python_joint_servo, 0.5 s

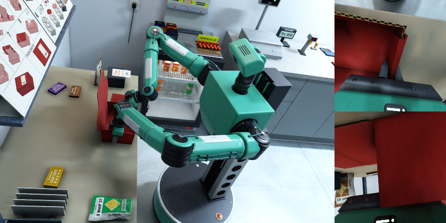R joints 107 51 -127 132 -157 79 -67, 583 -265 58, 82 -19 -54, 23 97 1, 2. L joints 102 9 -110 86 -84 68 -120, 618 -48 25, 13 -5 -99, 25 97 -1, 13. Torso joints 546. Base. Camera 804 819 1052, -33 -67 -66, -94 28 20
right.servo_j([1.862, 0.885, -2.218, 2.298, -2.747, 1.376, -1.173])
right.gripper.move(0.002)
left.servo_j([1.772, 0.160, -1.929, 1.494, -1.459, 1.186, -2.094])
left.gripper.move(0.013)
torso.move(0.546)
base.move(0.000, 0.000, 0.000)

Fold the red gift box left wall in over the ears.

right.servo_j([1.847, 0.876, -2.229, 2.292, -2.783, 1.400, -1.158])
right.gripper.move(0.001)
left.servo_j([1.789, 0.174, -1.958, 1.558, -1.562, 1.126, -2.011])
left.gripper.move(0.009)
base.move(0.000, 0.000, 0.001)
